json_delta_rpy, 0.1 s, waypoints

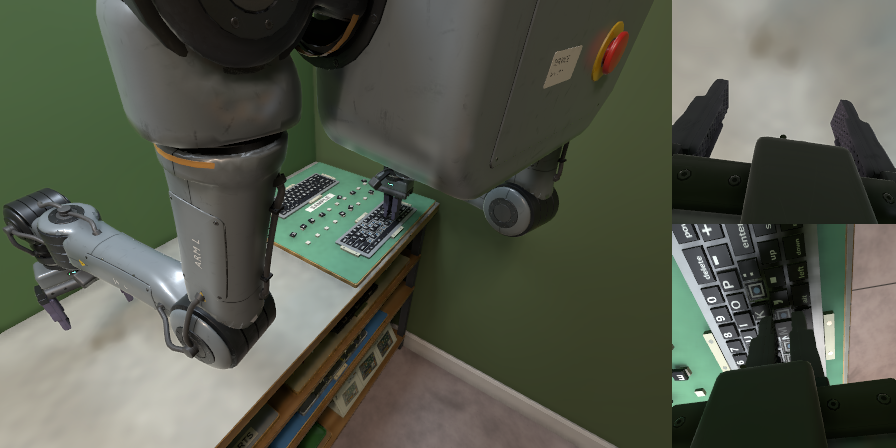R 338 -321 50, 0 0 -100, -97 -23 0, 15. L 433 409 104, 0 0 -100, 0 -100 0, 94. Base. Camera -187 342 606, 62 -53 -58, -65 -76 0

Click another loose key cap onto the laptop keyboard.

{"right": {"position": {"x": 0.3, "y": -0.5, "z": 0.0}, "rotation": {"roll": 0.2, "pitch": -0.3, "yaw": 0.4}, "grip": 0.08}, "left": {"position": {"x": 0.2, "y": -0.2, "z": 0.3}}, "base": {"forward": 0.1, "left": -0.1, "turn_left": 0.0}}
